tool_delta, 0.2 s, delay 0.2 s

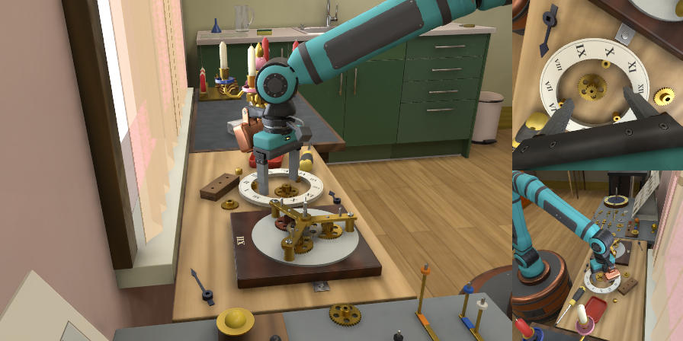R 40 393 855, 0 100 0, -69 0 -72, 89. Camera 417, -1 39 92, 100 3 0

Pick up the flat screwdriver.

R496480456500500526460
